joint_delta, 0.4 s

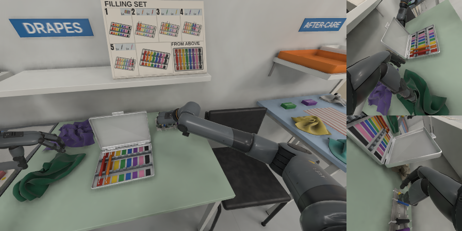R joints 49 47 -53 102 58 -40 -25, 655 -32 845, 49 5 -87, 20 96 17, 5, tips 17 31 124, 25 62 125, 6 44 74, -13 40 67. L joints -3 74 18 107 104 -81 -42, 478 429 911, -1 -1 -100, -58 82 0, 94, tips 17 9 123, 29 -102 125, 6 -102 125, -18 -102 121. Torso joints 556. Base. Head -8 38. Camera 136 -12 1323, 78 -11 -62, -14 -99 0

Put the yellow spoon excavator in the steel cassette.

R586394475286596530377501t500500500i500500500m500500500r500500500 L500500501500500500500499t500500500i500500500m500500500r500500500 B500500500 E500500
